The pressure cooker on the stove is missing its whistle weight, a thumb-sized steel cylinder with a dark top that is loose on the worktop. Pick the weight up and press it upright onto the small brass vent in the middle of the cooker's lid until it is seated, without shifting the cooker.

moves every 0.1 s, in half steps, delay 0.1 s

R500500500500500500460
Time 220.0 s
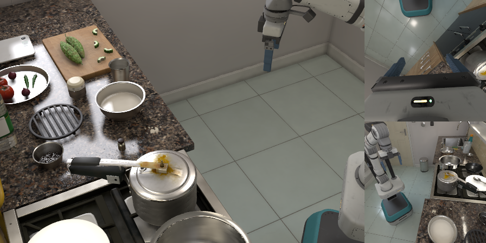C541 R561684530499600500468500405110e643668523

R491504499501498504460
R479510495501496508460
R458520490501494513460
R435532486501494515463
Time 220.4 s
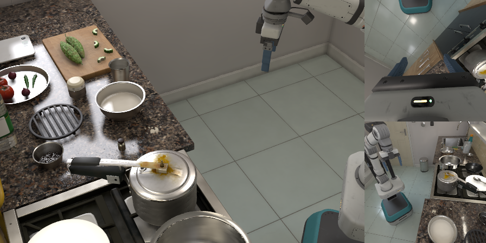C541 R558686530495600500470499405092e644668523

R414542481502492516500
R402548479503490518500
R398550479503490520500
R395552478504490522500
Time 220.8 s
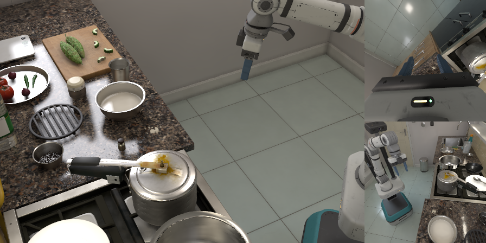C541 R540694526484599501476497403060e637670522

R393552477502490523500
R393550477503488525500
R393550478503488525500
R393550478503488525500
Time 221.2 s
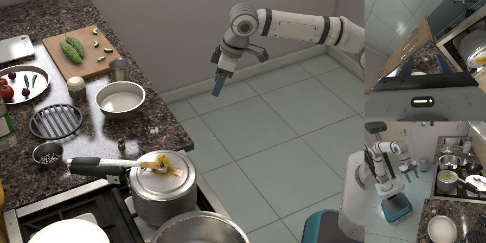C541 R518705521469595502484497401060e627673521

R393550478503488525500
R395550478503488525500
R395552478503490525500
R396554480503490525500
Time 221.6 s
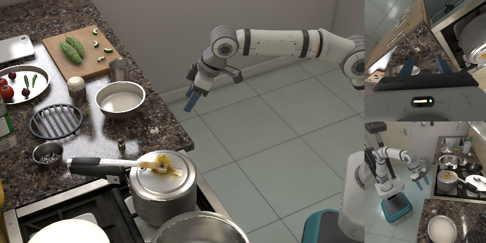C541 R497715517454589501493497400060e617678519

R397556482502490523500
R399556483501490521500
R402554484503490520500
R409554485503492518500
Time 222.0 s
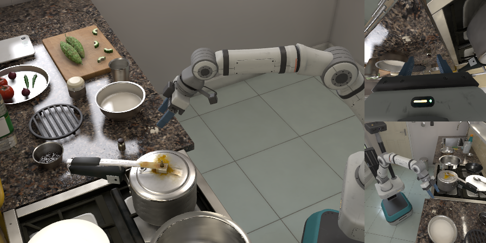C541 R476727513442581498500498400060e604686518

R421548489502494516500
R435542493501494513500
R453530494501496508500
R471520498
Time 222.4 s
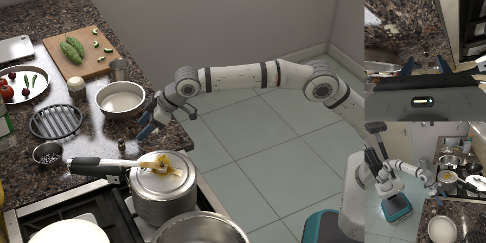C541 R461736511434575497505499400060e593696517

R484510497
R491506499501500502500
R496502500
R498502501
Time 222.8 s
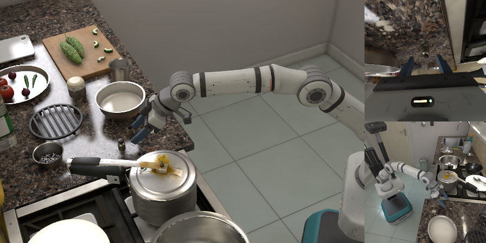C541 R457738511433574497505500400060e589700517

hold
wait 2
R491506499500500500486
R480516497
R466530496
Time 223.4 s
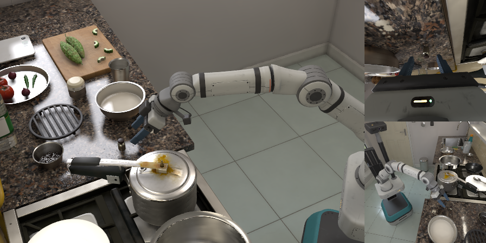C541 R457739511433574497505500400060e589701517

R462534495
R462534495
R469530497
R478522500
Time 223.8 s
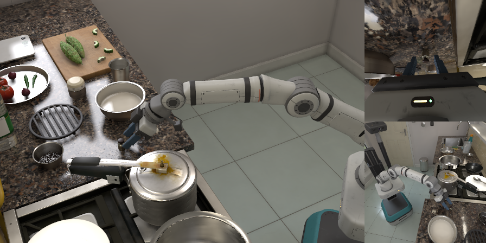C541 R450745510433574497505500400046e581711516

R487514501
R491506499
R495506498
R497502499
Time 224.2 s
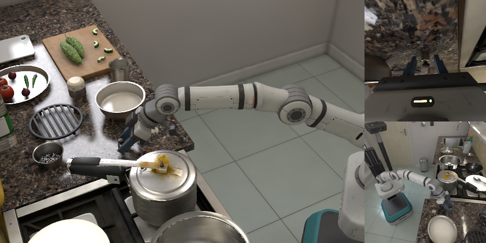C541 R446749510433574497505500400046e577718516

hold
hold
hold
R500500500500500500460
R500500500500500500460
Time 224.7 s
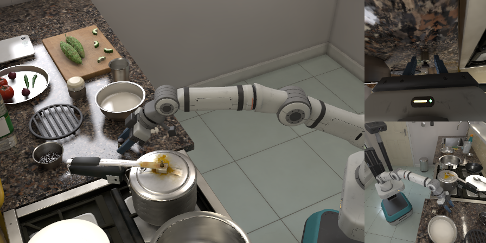C541 R446749510433574497505500400044e577718516

R500500500500500500460
R500498500500500500465
hold
hold
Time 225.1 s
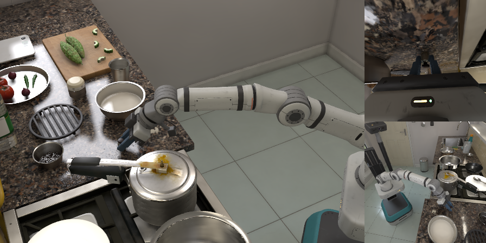C541 R446749510433574497505500400022e577718516

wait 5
R501498502
hold
hold
hold
R502498499
R502488499e502488499
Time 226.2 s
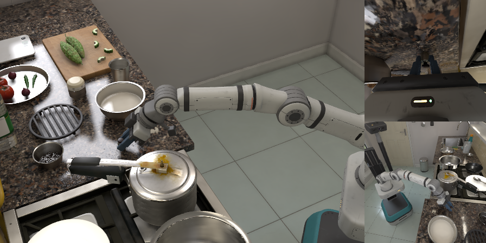C541 R446749510433574497505500400022e577718516

R502472499e500472500
R500456500e500462500
R500446500e498458501
R500446500e498458501
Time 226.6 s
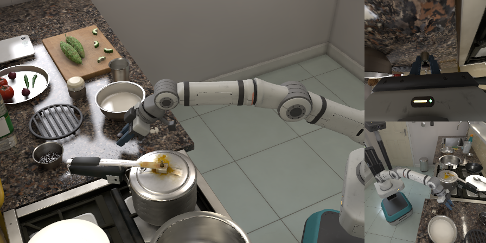C541 R446743510433574497505500400022e577714516

R500452500e500456500
R500466500e503452501
R500484500e503466501
hold
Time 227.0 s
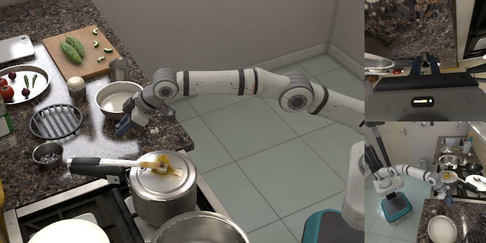C541 R446734510433574497505500400022e577705516

hold
hold
hold
R508484499500498500500
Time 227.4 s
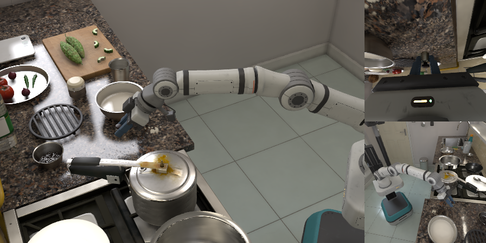C541 R446734510433574497505500400022e577703516

R517470500500494500500
R532444499500492500500
R542428497500492500500
R551412487500492500500
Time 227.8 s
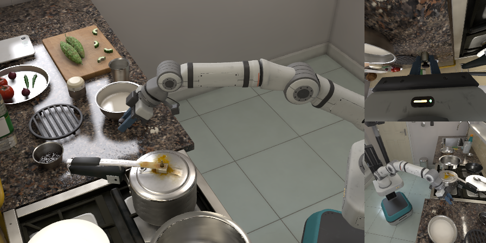C541 R450727510433574494509500400022e580698517

R558408478500490500500
R560408462500490500500
R559416448500488500500
R557428429499488498500
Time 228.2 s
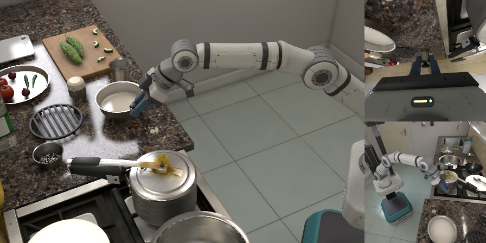C541 R463707502434574489516500401022e593682515

R552440416499488498500
R547454405500488500500
R542466396500488500500
R538476391500490500500
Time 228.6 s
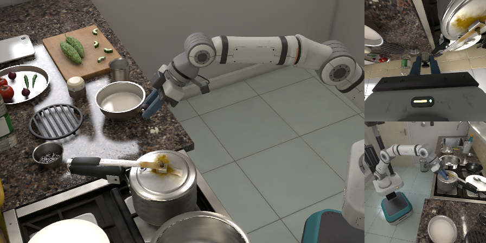C541 R472698487435574484524500403022e598677511

R536482392500490500500
R534486399500490500500
R532492411498490501500
R524504427500492500500
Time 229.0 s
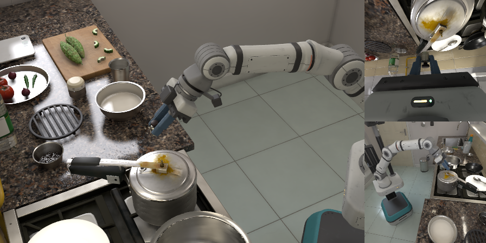C541 R479694465436574480530500405022e602675503

R517512444500494500500
R511518468
R505520485
R503514497
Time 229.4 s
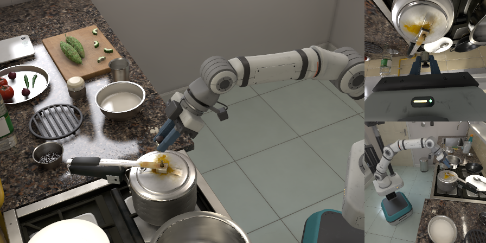C541 R482698455437574478534500406022e605674499

R500508500
hold
R501500502
hold
hold
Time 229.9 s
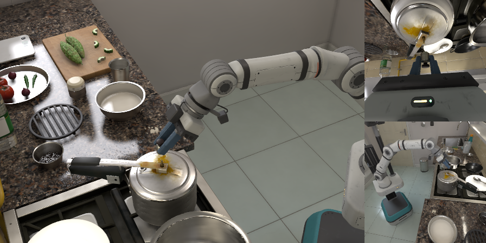C541 R482699455437574478534500406022e605674499

hold
R501512502
R501526502
R501528502
R500522500
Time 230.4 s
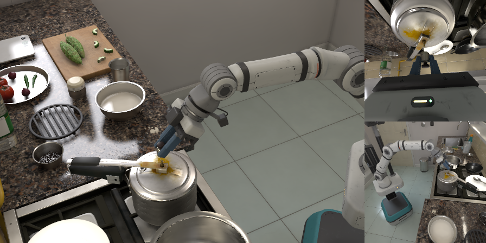C541 R482702455437574478534500406022e605673499

R500516500
R500514500
R500512500
R502512499
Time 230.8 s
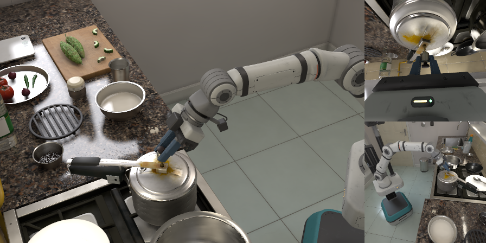C541 R482706455437574478534500406022e606673499

R500512500
R500512500
R501508502
hold
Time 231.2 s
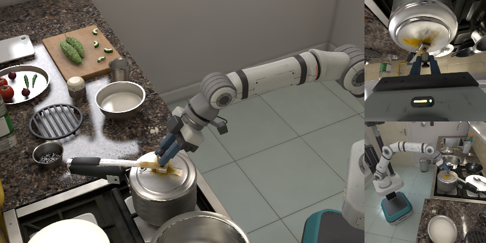C541 R482708455437574478534500406022e606673500

hold
hold
R500506500
R500512500
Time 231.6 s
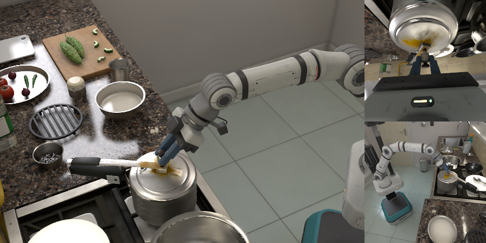C541 R482709455437574478534500406022e606672500

R502516499
R503516501
R502522499
R500526500
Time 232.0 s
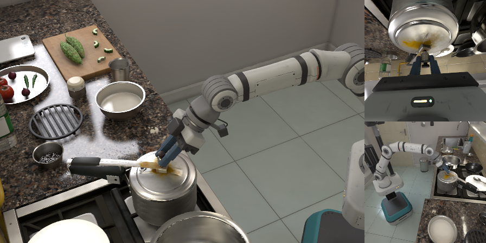C541 R482710455435573477534500406022e607672500

R500532500
R500536500
hold
hold
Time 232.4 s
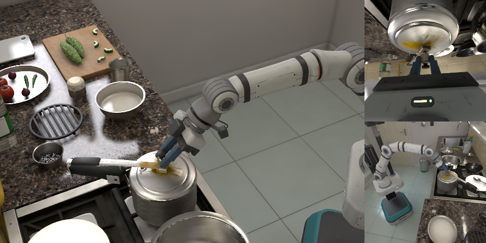C541 R482711455435572477534500406022e607671500

hold
hold
R500518500
R500510500
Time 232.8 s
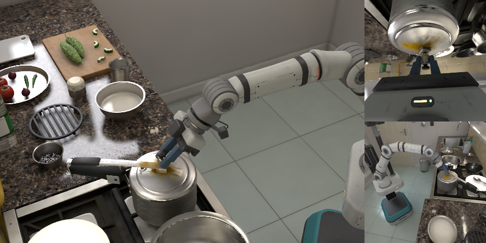C541 R482711455435572477534500406022e607672500

R500504500
R500500500
hold
hold
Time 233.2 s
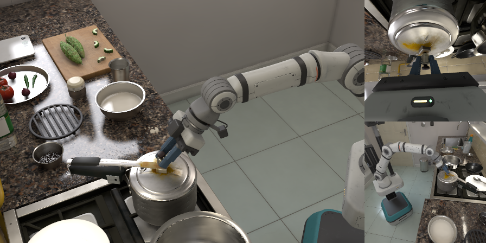C541 R482711455437574478534500406022e607672500

R500500500500500500528
hold
hold
hold
hold
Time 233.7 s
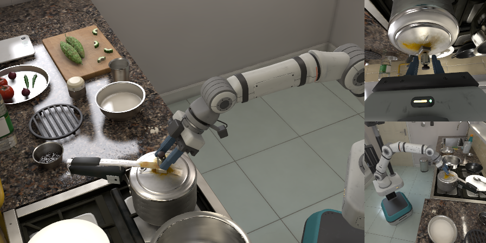C541 R482711455437574477534500406039e607672500

hold
R501498502
R508490503
R517478506
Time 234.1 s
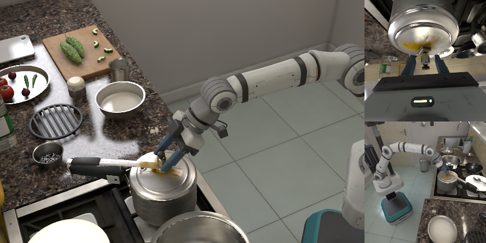C541 R482711455437574478534500406050e607672500

R534462511
R547452516
R560446522
R565446525
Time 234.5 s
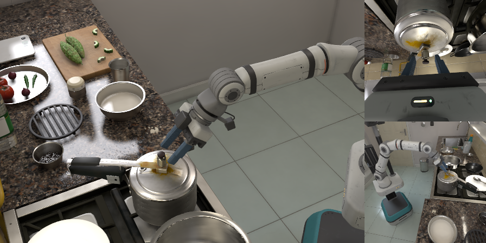C541 R490703458437574477534500406050e616665503

R560454522
R548466518
R532480511
R522486507
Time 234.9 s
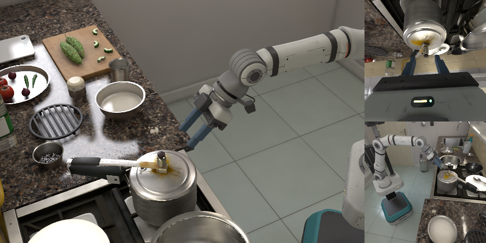C541 R500695462436574477534500406050e624660506

R512492504
hold
hold
hold
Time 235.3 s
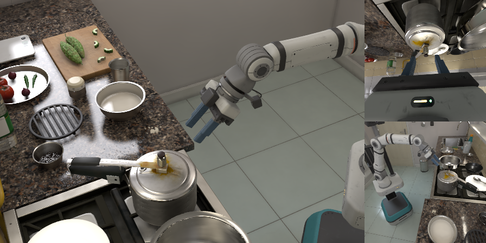C541 R503693463437574478534500406050e627659507

hold
hold
hold
hold
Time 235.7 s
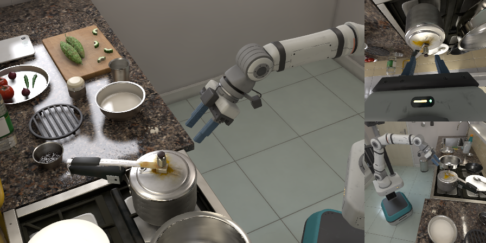C541 R503693463437574478534500406050e627659507

hold
hold
hold
hold
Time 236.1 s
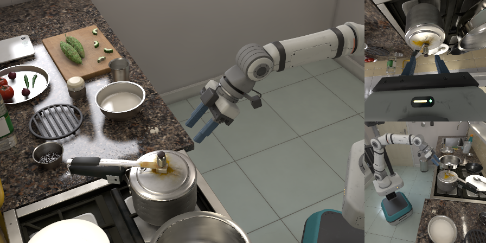C541 R503693463437574478534500406050e627659507

done
